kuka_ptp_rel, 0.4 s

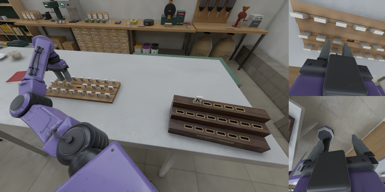R joints 166 52 30 62 8 -157 71, 431 -520 1386, 0 0 -100, -17 -99 0, 94. L joints 104 112 103 59 -54 -140 35, 143 808 1136, 0 1 -100, 60 -80 0, 42. Torso joints 839. Base. Head 45 46. Camera 107 57 1557, 49 49 -72, 71 -71 0

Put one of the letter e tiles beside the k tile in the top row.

R: PTP_REL {A1 0.03, A2 0.05, A3 -0.01, A4 0.02, A5 -0.02, A6 -0.02, A7 -0.01}
L: PTP_REL {A1 1.94, A2 1.77, A3 -5.52, A4 1.71, A5 -2.68, A6 6.23, A7 -3.47}
